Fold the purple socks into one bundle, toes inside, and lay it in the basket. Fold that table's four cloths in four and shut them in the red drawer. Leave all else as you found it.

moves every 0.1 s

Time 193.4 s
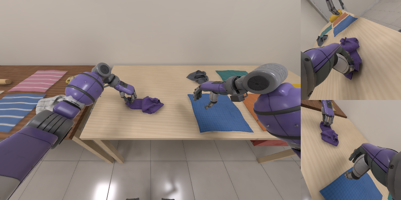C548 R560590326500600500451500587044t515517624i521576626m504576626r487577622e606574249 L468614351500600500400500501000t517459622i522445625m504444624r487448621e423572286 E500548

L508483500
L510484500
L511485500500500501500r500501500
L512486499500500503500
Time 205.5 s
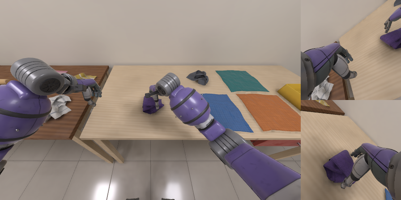C548 R505610348500600500472500596096t515488623i521602626m504606625r487606622e563587275 L438585329501600501496501400040t515481624i521426626m504426626r487425622e392574255 E500548

hold
hold
R500500500
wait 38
R499502502
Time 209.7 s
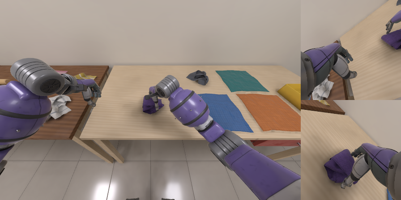C548 R505612348500600500472500596096t515488623i521602625m504606625r487606622e563587274 L437585329501600500499500400040t515481624i521426626m504426626r487425622e393574255 E500548

R499504503
R499506503
R499508502
R499510501
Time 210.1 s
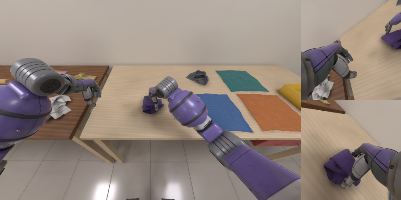C548 R505615349500600500472500596096t515488623i521602625m504606625r487606622e562588274 L437585329501600500499500400040t515481624i521426626m504426626r487425622e393574255 E500548

R499510500
R500509499
R500507499
hold
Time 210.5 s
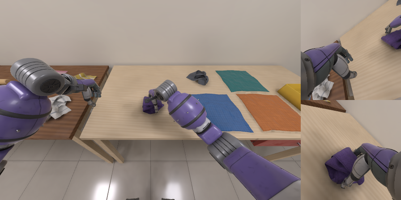C548 R504619349500600500472500596096t515488623i521602625m504606625r487606622e562589273 L437585329501600500499500400040t515481624i521426626m504426626r487425622e393574255 E500548

hold
Ri500504499
Ri500505498
hold
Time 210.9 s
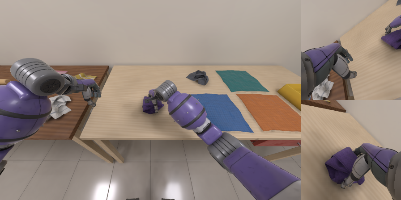C548 R504619349500600500472500596096t515488623i521606624m504606625r487606622e562589273 L437585329501600500499500400040t515481624i521426626m504426626r487425622e393574255 E500548

Ri500501500
R500501500
hold
R500502500
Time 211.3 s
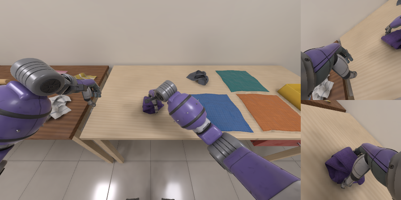C548 R505619349500600500472500596096t515488623i521606624m504606625r487606622e562589273 L437585329501600500499500400040t515481624i521426626m504426626r487425622e393574255 E500548

R500502500i500499500
R500502500
R500502500
R500502500
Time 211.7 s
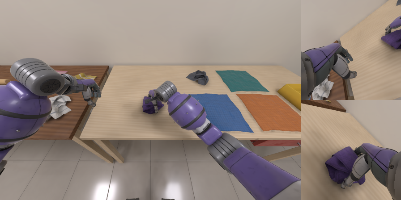C548 R505620349500600500472500596096t515488623i521606624m504606625r487606622e562589273 L437585329501600500499500400040t515481624i521426626m504426626r487425622e393574255 E500548

R500502500
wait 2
Ri500498501
Rt500503502i500495502m500496500r501497500
Rt500502501m500497500
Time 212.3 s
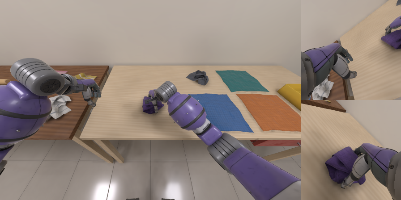C548 R504620349500600501472499596096t515489623i521605624m504604625r488605622e562589273 L437585329501600500499500400040t515481624i521426626m504426626r487425622e393574255 E500548

Rt500504501i500493502m500499500r500499500
Rt500503501i500495502m500497500r500498500
Rt500505501m500499500r500497500
Rt500509502i500494502m500498500r500493500
Rt500511502i500492502m500498500r500495500
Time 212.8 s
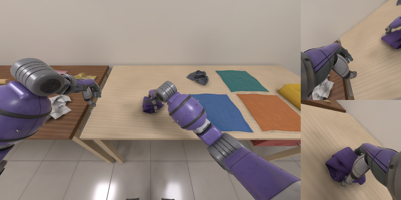C548 R504620349500600501472499596094t515494624i521604625m504602625r488601622e562589273 L437585329501600500499500400040t515481624i521426626m504426626r487425622e393574255 E500548

Rt500512502i500490502m500497500 L500500500
Rt500510501
Rt501508500i500492501m500497500r500499500
Ri500493501r500498500
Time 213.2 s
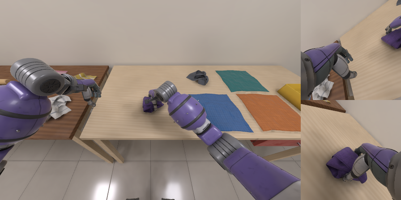C548 R504619349500600501472499596078t515506626i521598626m504599625r488597622e562589273 L437585329501600500499500400040t515481624i521426626m504426626r487425622e393574255 E500548

Rt500505500i500493501m500497501r500497500
R501502499t500505499i500493500m500497500r500496500
hold
Rt500504499i500493500m500497499r500497500
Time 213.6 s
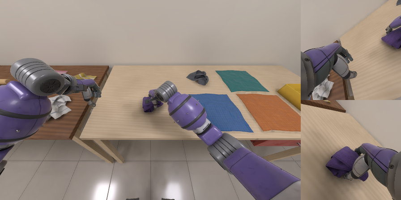C548 R505619349500600501472499596066t515512625i521593626m504595625r488593622e562589273 L437585328501600500499500400040t515481624i521426626m504426626r487425622e392574255 E500548

Rt500506499i500491500m500494500r500494500
Rt500507499i500490500m500493500r500493500
Rt500507499i500490500m500493500r500493500
Rt500508499i500490500m500493500r500493500
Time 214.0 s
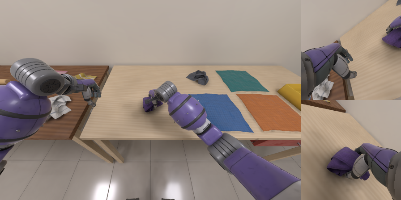C548 R505619349500600501472499596054t515518624i521586626m504588625r488586622e562589273 L437585328501600500499500400040t515481624i521426626m504426626r487425622e392574255 E500548

Rt500508499i500490500m500493500r500493500
Rt500507499i500490499m500494500r500494500
Rt500506499i500491499m500494499r500494500
Ri500492499m500495499r500494500
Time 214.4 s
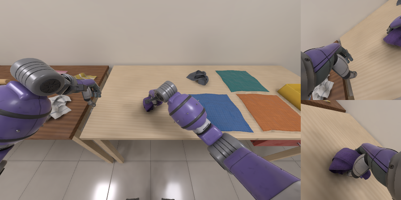C548 R505619349500600501472499596036t515526623i521577625m504578625r488577622e562589273 L437585328501600500499500400040t515481624i521426626m504426626r487425622e392574255 E500548

Rm500496500r500494500
Ri500495500m500497500r500495500
Rt501506499i500493499m500496500
Rr500498500
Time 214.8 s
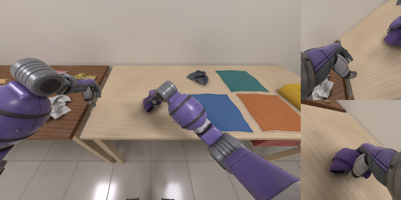C548 R505619349500600501472499596029t516529623i521572625m504574625r488571622e562589273 L437585328501600500499500400040t515481624i521426626m504426626r487425622e392574255 E500548

Rt500504500i500495500r500498500
Rt500500501r500497500
Rt500498501i500498501
Rr500497500
Rm500499501
Rt499500500r500498500
hold
Rr500498500
hold
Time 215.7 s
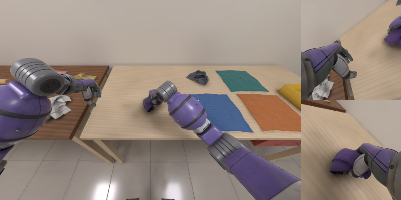C548 R505619349500600501472499596030t515526624i521570625m504572625r488566622e562589273 L437585328501600500499500400040t515481624i521426626m504426626r487425622e392574255 E500548

hold
hold
Rt501500500
hold
hold
Rt500501500
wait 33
Rt499501500
Rt499500500m500499500r500501500
Rt500502500i500496500m500496500
Rt500504500i500498500m500499500r500499500
Rt501508498i500495499m500498499
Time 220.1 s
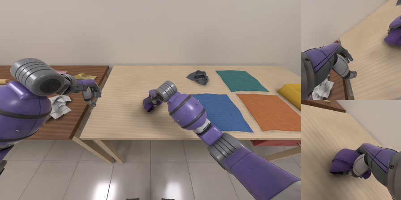C548 R505619349500600501472499596028t515526625i521570626m504570625r488566622e562589273 L437585328501600500499500400040t515481624i521426626m504426626r487425622e393574255 E500548

Rt501512497i500493498m500497499r500497500
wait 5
Ri500495500
hold
hold
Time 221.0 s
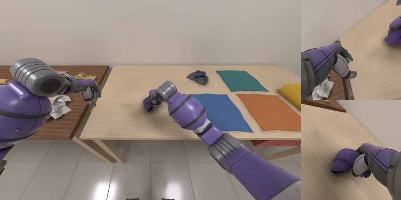C548 R505619349500600501472499596018t516533623i521566625m504567625r488563622e562589273 L437585328501600500499500400040t515481624i521426626m504426626r487425622e392574255 E500548

Rt500506499i500495499m500499500r500499499
hold
Rr500499500
Ri500494499m500498500r500499500
Rr500498500
hold
Rt500507499
Rt500507498
Ri500494499m500498500r500499500
R500500500t500507498r500498500
R500495499m500498499
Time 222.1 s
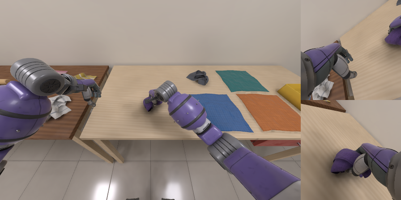C548 R505619349500600500472500596016t516534623i521565625m504565625r488562622e562589273 L437585328501600500499500400040t515481624i521426626m504426626r487425622e392574255 E500548

R500488499i500493498
R501480500t500507498
R501476500
R501475500
